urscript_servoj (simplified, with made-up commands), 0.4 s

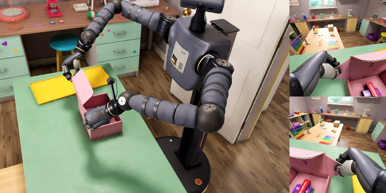R joints 102 57 -110 105 70 -34 79, 605 -177 1038, 6 54 -84, 99 -11 0, 0, tips 15 41 124, 21 53 126, 4 52 124, -12 50 122, -27 49 109. L joints 101 50 -109 107 60 -38 94, 601 120 1037, 7 -55 -83, -99 -13 0, 0, tips 16 -42 124, 21 -54 126, 4 -52 124, -13 -49 122, -27 -50 110. Torso joints 722. Base. Camera 780 917 1853, -36 -67 -64, -91 42 7
right: servoj([1.7766, 0.9898, -1.9272, 1.8314, 1.2252, -0.5852, 1.3722])
right: rq_move(255)
right: set_thumb([0.015, 0.041, 0.124])
right: set_index([0.021, 0.053, 0.126])
right: set_middle([0.004, 0.052, 0.124])
right: set_ring([-0.012, 0.050, 0.122])
right: set_little([-0.027, 0.049, 0.109])
left: servoj([1.7560, 0.8700, -1.9042, 1.8689, 1.0483, -0.6561, 1.6403])
left: rq_move(255)
left: set_thumb([0.016, -0.042, 0.124])
left: set_index([0.021, -0.054, 0.126])
left: set_middle([0.004, -0.052, 0.124])
left: set_ring([-0.013, -0.049, 0.122])
left: set_little([-0.027, -0.050, 0.110])
set_torso([0.722])
set_base([0.000, 0.000, 0.0000])

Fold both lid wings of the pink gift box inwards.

right: servoj([1.7694, 0.9538, -1.8941, 2.0170, 0.8302, -0.9259, 1.9747])
right: set_thumb([0.019, 0.080, 0.101])
right: set_index([0.019, 0.028, 0.112])
right: set_middle([0.005, 0.042, 0.119])
right: set_ring([-0.011, 0.043, 0.118])
left: servoj([1.7429, 0.8006, -1.8652, 2.0211, 0.7845, -1.0398, 2.1298])
left: set_thumb([0.019, -0.083, 0.099])
left: set_index([0.019, -0.026, 0.111])
left: set_middle([0.005, -0.043, 0.119])
left: set_ring([-0.011, -0.041, 0.118])
set_torso([0.724])
set_base([0.000, 0.000, -0.0002])
